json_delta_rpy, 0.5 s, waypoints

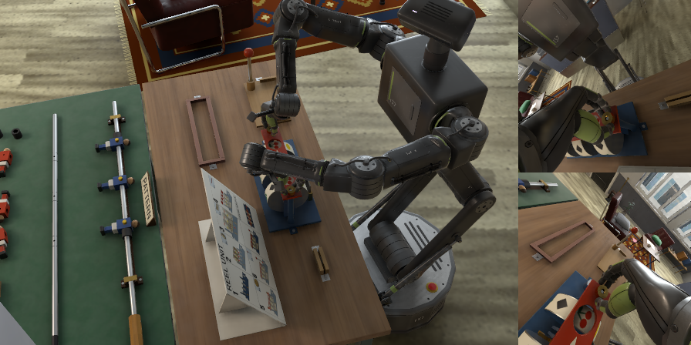R 448 -188 1026, 0 -1 -100, 0 -100 1, 26, tips 14 27 124, 24 67 125, 6 67 125, -10 42 56, -22 42 51. L 485 62 1026, 0 -2 -100, 99 15 0, 19, tips 16 -30 124, 24 -64 125, 6 -64 125, -10 -43 56, -22 -41 51. Base. Camera 884 1036 2392, -19 -60 -77, -94 35 -4

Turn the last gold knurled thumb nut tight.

{"right": {"position": {"x": -1.1, "y": -0.7, "z": -0.3}, "rotation": {"roll": 0.2, "pitch": 0.1, "yaw": 55.5}, "grip": 0.37, "thumb": {"thumb_x": 0.0, "thumb_y": -5.7, "thumb_z": 0.0}, "index": {"index_x": -0.2, "index_y": 5.6, "index_z": 0.1}, "middle": {"middle_x": 0.0, "middle_y": 5.6, "middle_z": 0.1}, "ring": {"ring_x": 0.1, "ring_y": -1.2, "ring_z": 8.3}, "little": {"little_x": 0.2, "little_y": -1.6, "little_z": 6.3}}, "left": {"position": {"x": 0.0, "y": -0.1, "z": 0.4}, "rotation": {"roll": 0.0, "pitch": -0.1, "yaw": -0.3}, "grip": 0.04, "thumb": {"thumb_x": -4.4, "thumb_y": -18.0, "thumb_z": -6.6}, "index": {"index_x": -2.0, "index_y": 11.4, "index_z": -3.5}, "middle": {"middle_x": 0.1, "middle_y": 6.8, "middle_z": -2.6}, "ring": {"ring_x": -0.2, "ring_y": 0.5, "ring_z": -0.5}, "little": {"little_x": 0.4, "little_y": 0.0, "little_z": 0.0}}}
